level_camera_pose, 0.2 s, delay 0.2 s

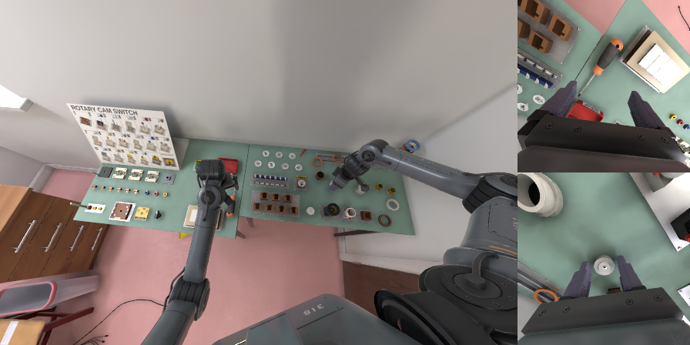R 372 796 277, 0 100 0, -63 0 -78, 49. L -144 694 211, 0 100 0, -94 0 -33, 94. Base. Camera 820, 0 92 39, 100 0 0
R593699319500600500437500422049 L464674303500600500406500467094 B500500500

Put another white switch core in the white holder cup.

R593698319500600500437500422027
